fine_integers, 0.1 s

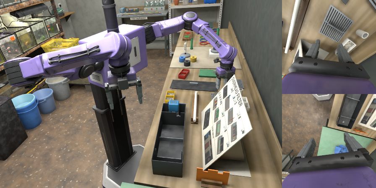R 400 -310 379, 0 0 -100, 64 76 0, 94. L 523 375 131, -1 -1 -100, 67 74 -1, 58. Base. Camera 861 -724 791, -57 62 -53, 77 63 -10
40012,-30968,37851,10779,29492,35,9400,52340,37538,13051,-11212,-29308,131,5836,0,0,0

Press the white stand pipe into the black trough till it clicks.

40032,-30959,37829,10782,29499,25,9400,55718,43388,11985,-10197,-29697,-59,5536,2,0,0
